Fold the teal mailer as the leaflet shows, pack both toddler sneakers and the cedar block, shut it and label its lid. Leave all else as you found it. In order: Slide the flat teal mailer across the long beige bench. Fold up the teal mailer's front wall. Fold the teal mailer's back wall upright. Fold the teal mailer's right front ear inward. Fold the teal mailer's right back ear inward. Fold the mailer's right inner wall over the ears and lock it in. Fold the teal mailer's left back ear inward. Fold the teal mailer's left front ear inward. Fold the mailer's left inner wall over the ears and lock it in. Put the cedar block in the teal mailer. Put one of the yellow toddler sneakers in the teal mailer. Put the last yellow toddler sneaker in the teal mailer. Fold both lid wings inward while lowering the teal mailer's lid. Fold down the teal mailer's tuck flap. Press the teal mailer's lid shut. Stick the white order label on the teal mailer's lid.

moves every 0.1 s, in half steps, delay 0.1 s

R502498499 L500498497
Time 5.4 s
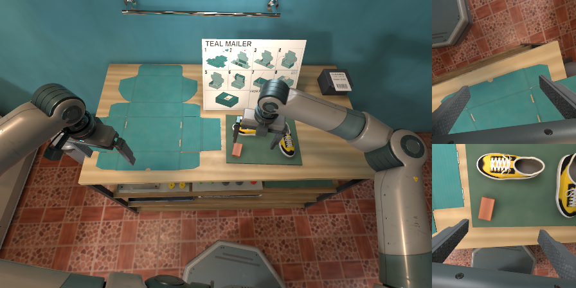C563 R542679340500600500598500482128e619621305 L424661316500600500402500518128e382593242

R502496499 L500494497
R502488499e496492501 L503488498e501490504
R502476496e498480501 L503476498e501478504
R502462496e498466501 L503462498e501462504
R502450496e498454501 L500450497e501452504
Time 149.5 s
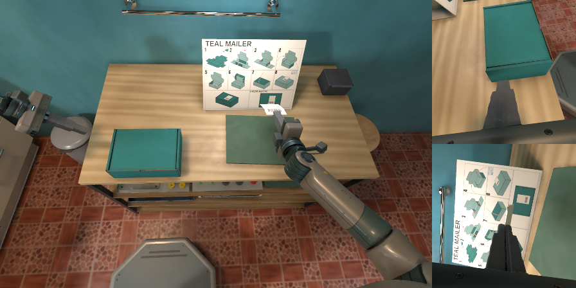C563 R562664365497538593501593462000e603618229 L390673346565576502504500400000e305626271

hold
hold
hold
R452494483502500499500e481546492
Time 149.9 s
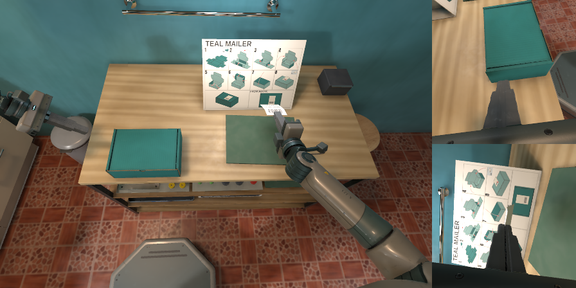C563 R563665365497538593501593462000e603618229 L391673346564577502504500400000e305626271

R410494470503500500500e458594481
R373494458506500501500e431640474
R362492453e411656474
R360490453506500501500e405646484
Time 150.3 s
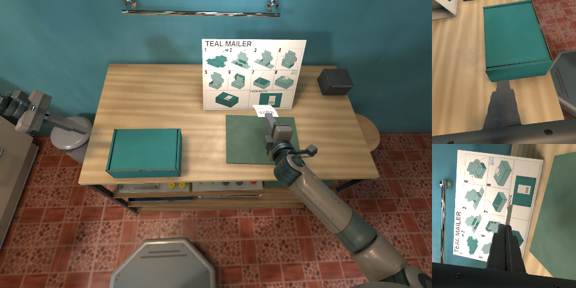C563 R549664361497536593501593464000e595636226 L391673346564577502504500400000e305626270

R360490453506500501500e404628495
R361492454506500501500e405610504
R359492456506500501500e400602510
R359490456506500501500e394598512
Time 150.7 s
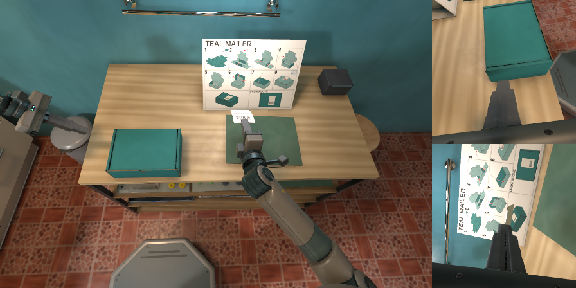C563 R526663353497534594501594466000e580655225 L390673346564577502504500400000e305626271

R358490454506500501500e386596511
R358492454506498501500e379592508
R359496456506498501500e371586504
R359500456504498499500e364578499
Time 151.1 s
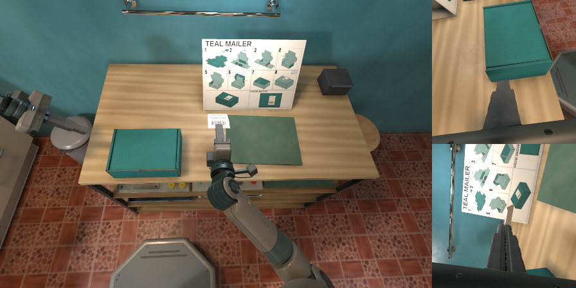C563 R503662346497531595501595469000e560671226 L390673346564577502504500400000e305626271

R358502457504500499500e360570493
R359504458506500501500e358560487
R359508458506500501500e358552481
R359510458506500501500e360544477
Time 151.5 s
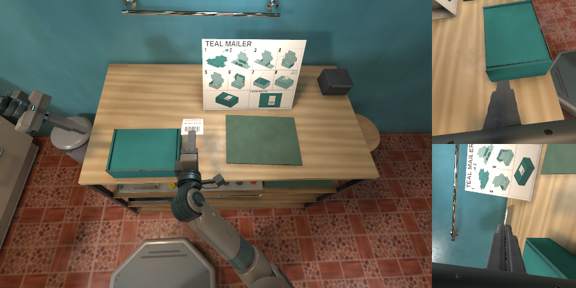C563 R480663340497528596501596472000e537681224 L390673346564576502504500400000e305626271

R359510458506500501500e362534473 L509498498
R360510460506498501500e368524471 L546502498
R366516461506498501500e380516467 L587506500
R396534465e418508467 L622510499
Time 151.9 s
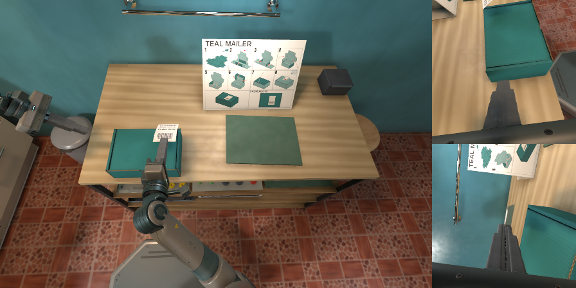C563 R457665333497526597501597474000e515686219 L393673346565576502504500400000e307627273

R432552473e456504465 L634512499
R468556481e490500473 L639512498
R487552490e506500481 L639512498
R497544490e512498486 L639512498
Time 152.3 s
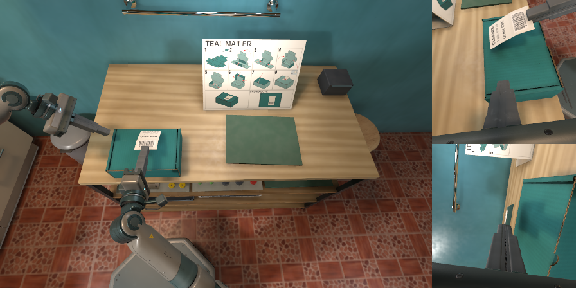C563 R445672329497524597501597476000e510686214 L415675346564577502504499400000e319632281

R501540492 L636512498
R502536489 L626518498
R502534489 L612524496
R502532489 L586534491
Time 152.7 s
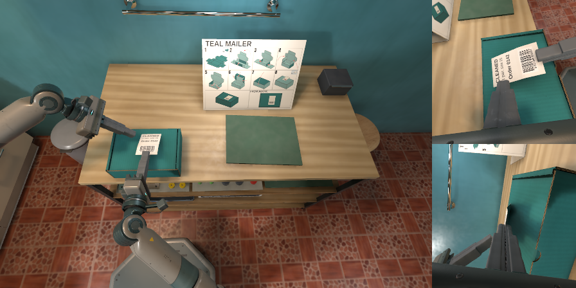C563 R445679328497524597501597476000e511686211 L436678346564577502504499400000e332637289

R502528489 L560540490
R501518492 L533540490
L515534494
L503522498
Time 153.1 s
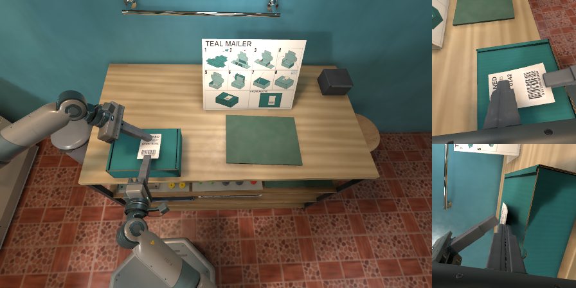C563 R445684327497524597501597476000e512686209 L446685345564577502504500400000e338641289

hold
L500510497
hold
hold
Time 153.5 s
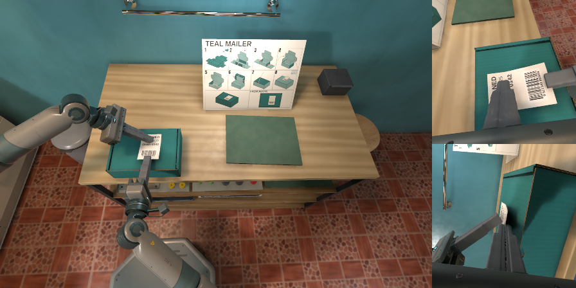C563 R445684327497524597501597476000e512686209 L446686345565576503504500400000e338642289

R500498497500500500510
hold
hold
hold
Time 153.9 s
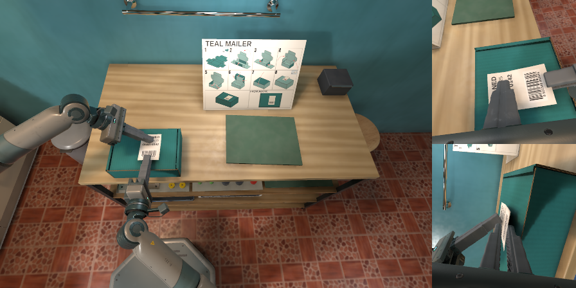C563 R445684327497524597501597476010e512686209 L446686345565576503504500400000e338642289

R502496489
R502490473e506498485
R503486458e510496473
R503484448e510496463
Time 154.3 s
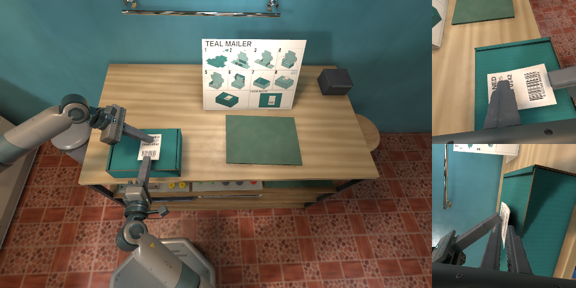C563 R445683323496525597501597475010e513686207 L446686345565576503504500400000e338642289

R505476466494500499500
R502464506480502500500
R500464553474500499500e451510574
R496480591477500500500e454510605
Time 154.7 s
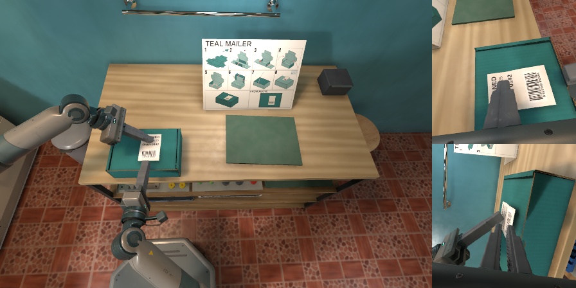C563 R445678322497532595501595468010e509686208 L446686345565576503504500400000e338642289

R496504601e472506603
R496522588e486502578
R500534560e499500548
R502538533
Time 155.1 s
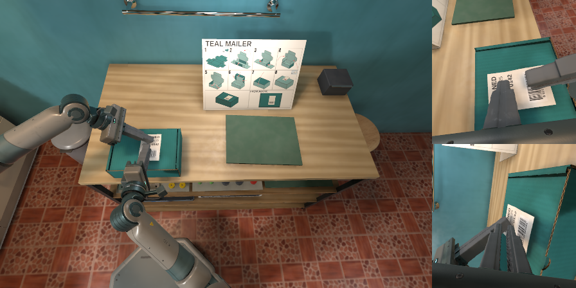C563 R445681337497537593501593463010e506687222 L446686345565576503504500400000e338642289

R502534506 L501508502
R502522483 L500508507
R502512466 L501508512
R503512450 L500506517
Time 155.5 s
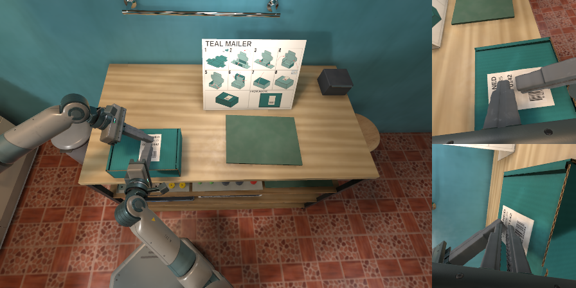C563 R445684336497536593501593464009e507687221 L446686346565576502504499400000e338642289

R502510446e509498458 L501506522
R502508446e510498460 L501506522
R503508448 L500506523
R504510445 L500506520
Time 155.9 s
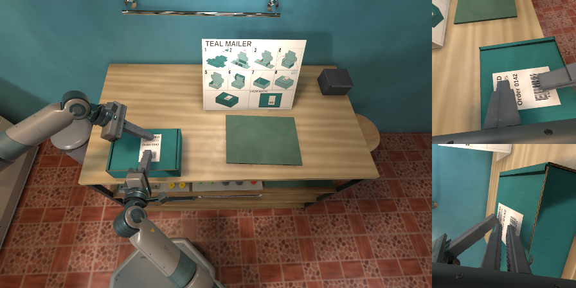C563 R445684330497536593501593464009e508687214 L446685349565576502504499400000e340641291

R502508453 L500506517
R502508469 L500506513
hold
hold
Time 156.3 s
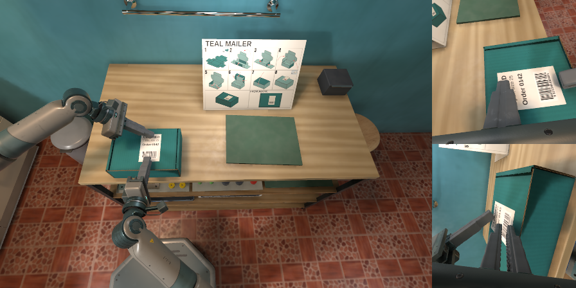C563 R445685325497536593501593464009e509686209 L446685350565576502504499400000e341640291

hold
hold
R501496494 L500496500
R503482498496500501505 L497482500501500502510
R513452498e497502520 L486450498502500496508
